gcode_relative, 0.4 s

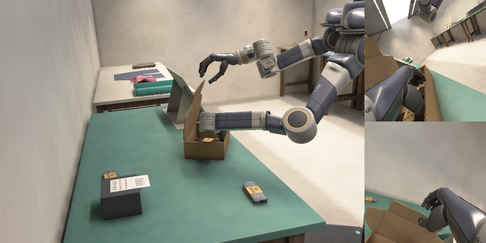R 586 81 303, 60 15 -79, 80 -1 60, 26, tips 15 26 124, 21 67 125, 4 68 126, -13 68 121, -28 70 109. L 527 85 48, -6 -44 -89, -8 89 -44, 55, tips 15 -12 124, 21 -82 125, 4 -82 125, -13 -82 122, -27 -85 109. Base. Camera 333 1348 533, 27 -92 -30, -96 -26 -7

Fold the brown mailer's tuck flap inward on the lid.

T1 G91 G1 X0.0 Y0.0 Z0.0 A0.0 B0.0 C0.0 S25.7
T2 G91 G1 X-13.3 Y1.9 Z0.6 A0.0 B-0.1 C-1.1 S55.5
T2 M100 (thumb) -0.1 1.0 0.0
